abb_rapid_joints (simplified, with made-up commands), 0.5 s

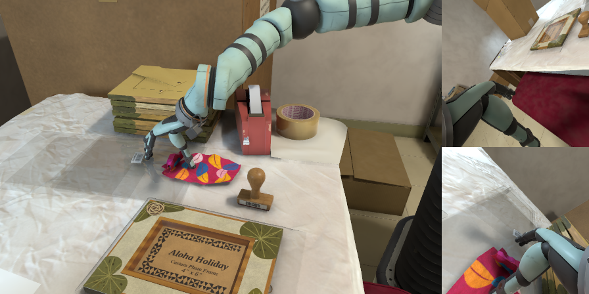R joints 61 74 -57 63 72 -81 112, 588 -611 11, 1 -3 -100, 26 -97 3, 81, tips 13 -17 100, 18 89 104, 3 90 105. L joints 89 22 -64 112 95 -139 148, 464 -60 126, 0 0 -100, -100 0 0, 81, tips 13 10 103, 18 -89 104, 3 -89 105. Torso joints 140. Camera 996 -151 418, -67 -52 -53, -61 80 -2
T_ROB_R: MoveAbsJ [60.7,74.5,-56.6,62.5,72.4,-81.1,112.3], v10, fine, tool0;
T_ROB_R: g_MoveTo 80.6;
T_ROB_R: Set_thumb [13.2,-17.0,100.4];
T_ROB_R: Set_index [17.8,88.7,104.4];
T_ROB_R: Set_middle [3.4,90.5,105.0];
T_ROB_L: MoveAbsJ [89.4,22.4,-63.6,112.3,94.9,-139.5,147.9], v10, fine, tool0;
T_ROB_L: g_MoveTo 80.6;
T_ROB_L: Set_thumb [12.8,10.3,103.3];
T_ROB_L: Set_index [17.8,-89.0,104.3];
T_ROB_L: Set_middle [3.4,-89.5,105.3];
Set_torso [140.4];

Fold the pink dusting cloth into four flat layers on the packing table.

T_ROB_R: MoveAbsJ [60.7,74.3,-56.2,61.9,73.9,-81.2,111.1], v10, fine, tool0;
T_ROB_R: Set_thumb [12.4,-11.1,103.5];
T_ROB_R: Set_index [17.7,89.1,104.5];
T_ROB_R: Set_middle [3.5,88.9,105.6];
T_ROB_L: MoveAbsJ [89.3,22.4,-63.6,112.2,94.8,-139.4,147.8], v10, fine, tool0;
